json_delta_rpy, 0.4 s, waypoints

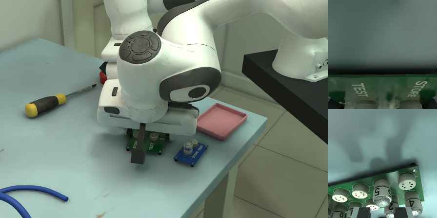R 621 -197 50, -17 22 -96, -79 -61 0, 23. L 656 -99 16, -23 -37 -90, 84 -54 1, 74. Camera 980 660 595, -36 -77 -53, -92 40 4

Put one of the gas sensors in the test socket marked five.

{"right": {"position": {"x": 0.1, "y": -0.2, "z": -4.7}, "rotation": {"roll": -0.1, "pitch": -0.1, "yaw": -0.2}}, "left": {"position": {"x": -0.5, "y": 0.1, "z": -3.0}, "grip": 0.77}}
